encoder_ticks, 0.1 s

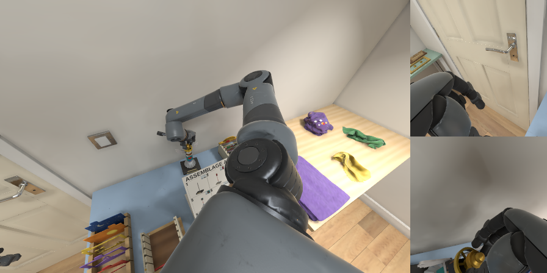R joints 56 87 -80 102 -127 77 -62, 476 -435 224, -1 0 -100, 23 -97 0, 29, tips 16 24 124, 26 70 125, 6 67 125, -13 41 58. L joints 48 79 -51 116 -129 67 -88, 547 209 331, 11 -26 -96, -85 -52 4, 26, tips 17 -17 123, 26 -75 125, 6 -43 75, -13 -40 66. Torso joints 845. Base. Head -55 45. Camera 98 -67 803, 41 -58 -70, -82 -57 0
2690,3033,1134,3214,603,2927,1344,29,16,24,124,26,70,125,6,67,125,-13,41,58,2589,2946,1470,3373,581,2811,1052,26,17,-17,123,26,-75,125,6,-43,75,-13,-40,66,845,0,0,2048,1422,2556

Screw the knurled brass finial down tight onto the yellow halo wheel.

2669,3120,1120,3282,539,2728,1144,38,17,20,123,26,74,125,6,75,125,-13,40,64,2590,2945,1470,3372,581,2812,1052,26,16,-17,123,26,-75,125,6,-44,74,-13,-41,66,845,0,0,2048,1422,2556
